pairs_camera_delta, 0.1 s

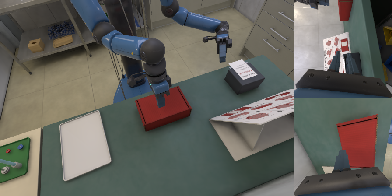R 55 21 637, 17 72 67, -28 -62 74, 0. L 387 -205 830, -19 87 -45, 34 49 80, 22. Base. Camera 1514, -10 -55 -83

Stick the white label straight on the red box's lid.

R: position x=+0 y=+0 z=+0 | L: position x=+42 y=-11 z=+8 rotation rx=-2.0 ry=-10.9 rz=+6.8 | base forward=+0 left=+0 turn_left=+0.0
